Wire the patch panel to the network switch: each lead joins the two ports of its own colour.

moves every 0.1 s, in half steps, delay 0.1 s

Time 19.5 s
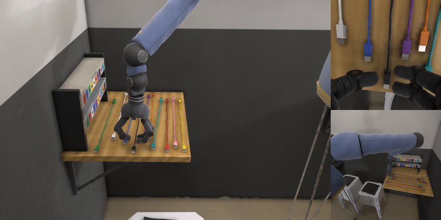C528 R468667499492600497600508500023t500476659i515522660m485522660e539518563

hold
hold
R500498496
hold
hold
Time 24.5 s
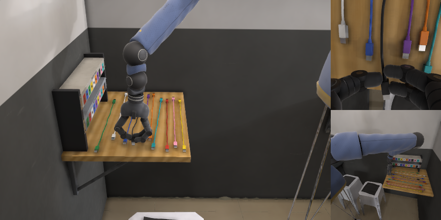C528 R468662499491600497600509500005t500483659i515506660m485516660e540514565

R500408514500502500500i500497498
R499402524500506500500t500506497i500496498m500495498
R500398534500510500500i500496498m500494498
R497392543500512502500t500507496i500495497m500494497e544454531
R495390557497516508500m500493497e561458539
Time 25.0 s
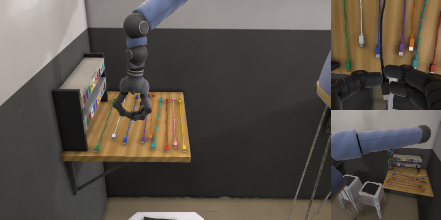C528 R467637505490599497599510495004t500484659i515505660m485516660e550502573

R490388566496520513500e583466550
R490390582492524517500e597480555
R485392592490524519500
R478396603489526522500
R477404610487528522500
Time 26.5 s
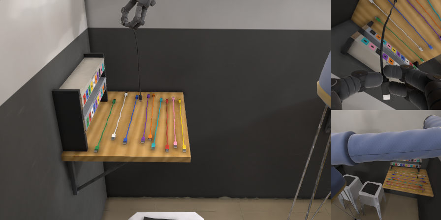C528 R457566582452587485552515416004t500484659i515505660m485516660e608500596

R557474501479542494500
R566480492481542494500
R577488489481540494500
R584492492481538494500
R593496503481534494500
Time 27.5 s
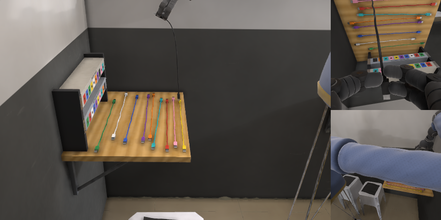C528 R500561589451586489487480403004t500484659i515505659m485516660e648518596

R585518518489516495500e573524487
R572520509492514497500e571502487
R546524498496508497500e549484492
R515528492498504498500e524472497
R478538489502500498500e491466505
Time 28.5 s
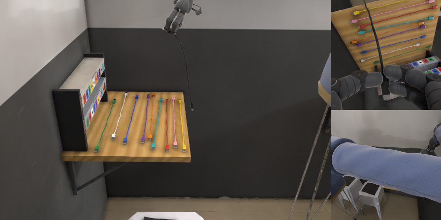C528 R499582591457589489478477405004t500484659i515505659m485516660e640510598

R383560502507492489500
R386556504508492487500
R390554503508492487500
R398554504508492487500
R404554506508492487500
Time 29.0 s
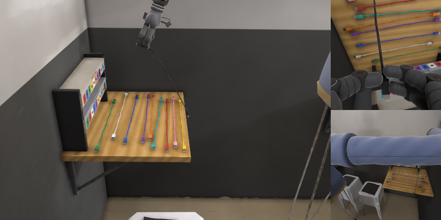C528 R468599593469594490483484403004t500484659i515505659m485516660e600506595

R412558507508492485500e347492452
R422562506508492483500e346494446
R428562507510492483500e347506436
R440570503508492483500
R448574504508492483500
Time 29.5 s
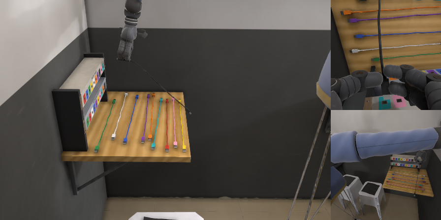C528 R446618595484599493489492401004t500484659i515505659m485516660e562506580

R456578505508492485500
R460578505507492489500
R472572503505494493500
R484558502504494498500
R496546500502494500500
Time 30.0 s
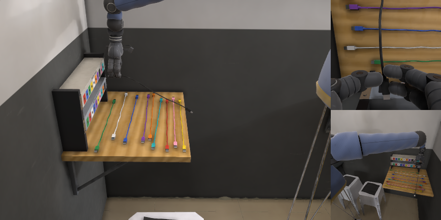C528 R435639597496600496495496400004t500484659i515505659m485516660e537518562

R502538498
R501532496502496502500
R500522496
R504514498
hold
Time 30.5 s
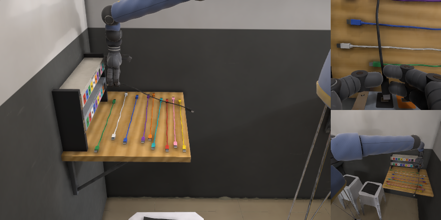C528 R434649597496600497499497400004t500484659i515505659m485516660e534524558

R503496496
hold
hold
hold
hold
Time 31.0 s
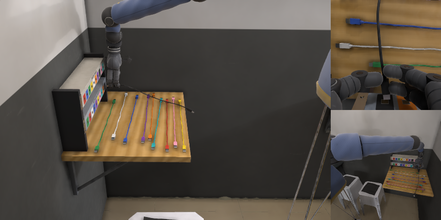C528 R434649597495600497499497400004t500484659i515505659m485516660e534524558

R498498498502502500500
R492500499504502500500
R489500495504502500500
R494498497
R500496498500502500500
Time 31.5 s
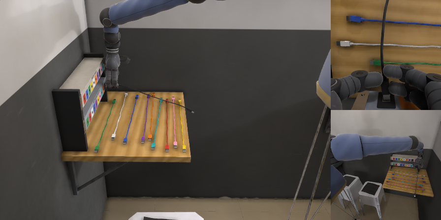C528 R431650598496600499498499400004t500484659i515505659m485516660e530525554

R504496498500504500500
R503496494500510500500
R501496490500516500500
R499496488502514500500
R499496488502510500500
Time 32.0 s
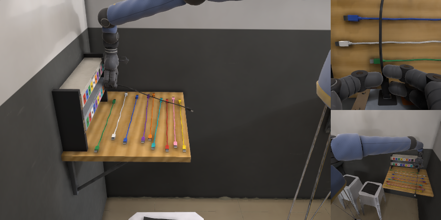C528 R430650597496600499489499401004t500483659i515504659m485516661e529527552

hold
R503496494500502500500
hold
hold
hold
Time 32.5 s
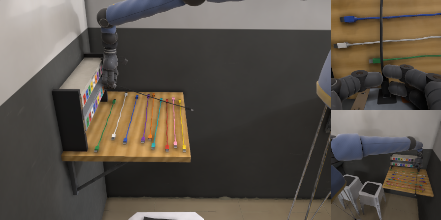C528 R430650597496600500486499401004t500483659i515504659m485516661e529527552

hold
hold
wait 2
R501496494500492502500t500510495i500494497m500492496
R497496494500484502500t500515491i500490494m500487493
R491494495500482504500t500519488i500486491m500484491
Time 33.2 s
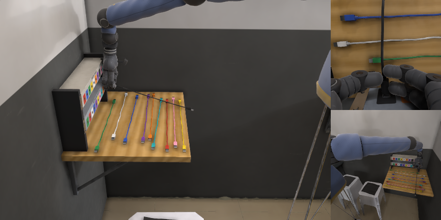C528 R429650597495600500491499400003t500484659i515504659m485515660e529527552

R485496492501484506500t500519488
R481496492501488508500t500519488i500486491m500484491
R479496493501494508500t500519487m500483491
R479494491501502506500t500519488i500485491
R480492488498508502500
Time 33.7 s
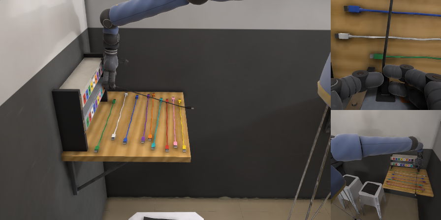C528 R428651597490599501497500400002t500485659i515504659m485515660e532526555

R486494488498512498500
R494494487500510496500
R501494490499500494500
R505494491499488494500
R507492491499488494500e461510460
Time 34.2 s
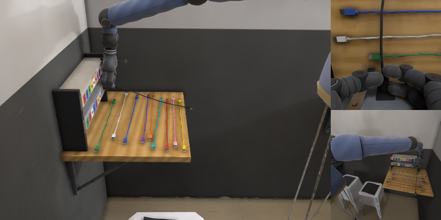C528 R428650597493600500493500400002t500484659i515504660m485514661e530526554

R509492491499492494500t500520487
hold
Ri500485490m500484491
hold
hold
R503494492t500521486
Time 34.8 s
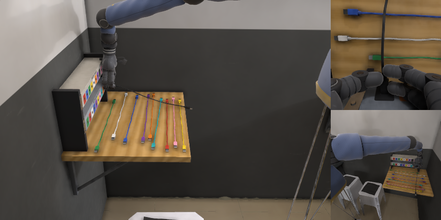C528 R428650597495600500496500400002t500484660i515504660m485513661e528526552

R499494492
Rt500514490i500492493m500489493
Rt500502497i500507498m500500497
Rt500493500i500516499m500507499
Rt500492501i500517500m500508500
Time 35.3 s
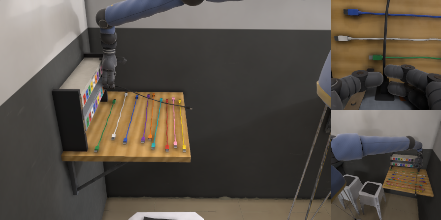C528 R428650597495600500496500400008t500483659i515510659m485516660e527527550

Rt500492500i500514501m500508500
Ri500506501
Rt500499499
Rt500501500m500503501
Ri500499500m500502501
Rt500501500
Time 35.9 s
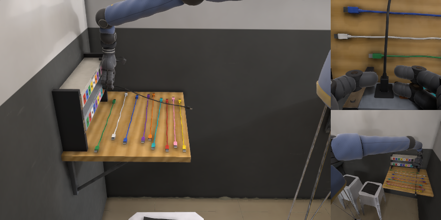C528 R427650597494600500497500400023t500476659i515522660m485523660e527526550

Rm500501501
hold
R509492493m500500501
R515476492
R527458491500496498500
R553442485500482496500m500499499
R575442473501468492500
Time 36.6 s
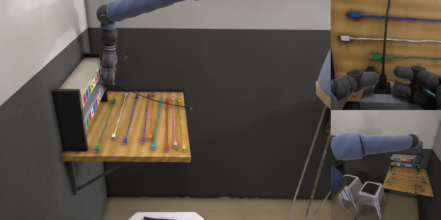C528 R432643595495600500502500400023t500476659i515522660m485523661e535518560

R584458447501454492500m500499499e561468557
R581482420499444492500m500499500e560488547
R572502400499442494500e549490534
R565514389500442496500e537496526
R558514384498442498500e526494519
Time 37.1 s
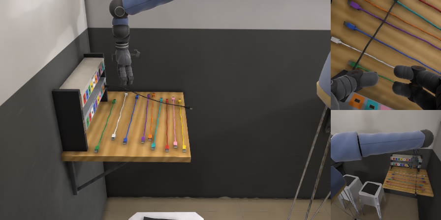C528 R452639574499600501548501412023t500476659i515522660m485522660e553510575

R560522384498442498500
R561518386498444498500
R563522386498444498500
R563526388498442498500
R561532390498440498500e494510497
